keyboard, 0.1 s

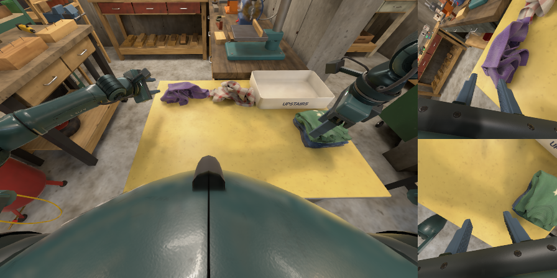R 314 304 264, -7 99 15, 67 -6 74, 58. L -237 367 549, 29 50 81, 30 76 -58, 38. Base. Head 0 54. Camera 1324, 0 81 58, 100 0 0

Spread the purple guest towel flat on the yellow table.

L> d1 f2 i1 e3 j2
